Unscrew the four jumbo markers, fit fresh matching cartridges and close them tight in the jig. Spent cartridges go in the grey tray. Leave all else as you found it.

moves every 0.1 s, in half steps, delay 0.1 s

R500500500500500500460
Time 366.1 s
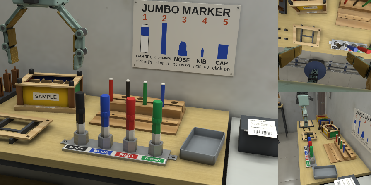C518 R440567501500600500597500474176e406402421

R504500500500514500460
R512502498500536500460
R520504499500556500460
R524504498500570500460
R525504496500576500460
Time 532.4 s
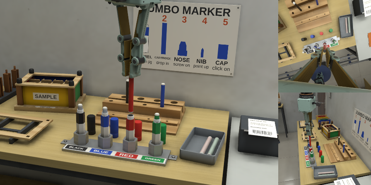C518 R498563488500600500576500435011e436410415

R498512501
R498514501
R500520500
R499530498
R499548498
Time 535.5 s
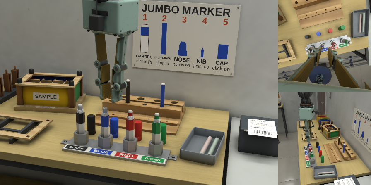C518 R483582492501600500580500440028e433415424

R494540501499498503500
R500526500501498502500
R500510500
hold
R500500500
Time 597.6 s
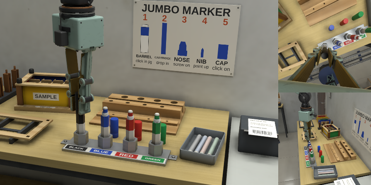C518 R463592498500600500569500427024e425417432

hold
hold
R500500500500520500500
R500500500500552500500
R500500500500570500500
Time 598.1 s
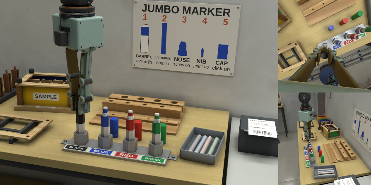C518 R463592498500600500564500423023e425417432

R500500500500574500500
R500502500500574500500
R500502500500574500500
R500502500501574502500
R500502500501574502500
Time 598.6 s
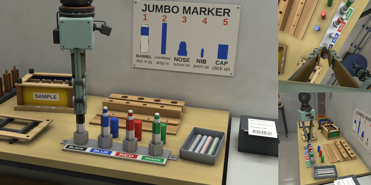C518 R463592498501600500500500400023e425417432

R498504501500574500500
R498504501500574500500
R498504501501570502500
R500504500501560502500
R500504500501554502500
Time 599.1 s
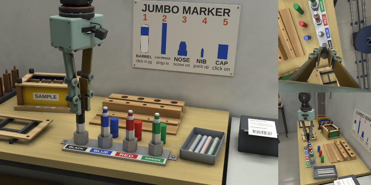C518 R463592498501600500436500423023e425417432

R499506503500556500500
R500506500500556500500
R500506500500554500500
R500504500500540500500
R500504500500518500500
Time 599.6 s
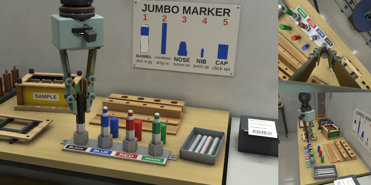C518 R463593498500600500407500463023e425418432

hold
hold
R500500500500500500500
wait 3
R500500500500500500517
hold
hold
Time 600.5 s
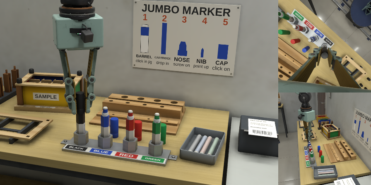C518 R463593498500600500405500469023e425417432

hold
hold
hold
R500498500
R500482500500482500500
R500460500500460500500
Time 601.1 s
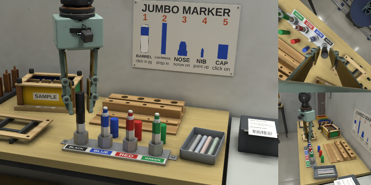C518 R463593498500600500405500470040e425417432

R500438500500440500500
R500428500500428500500
R506432503500426500500
R514444509498430501500
R532470521498432501500
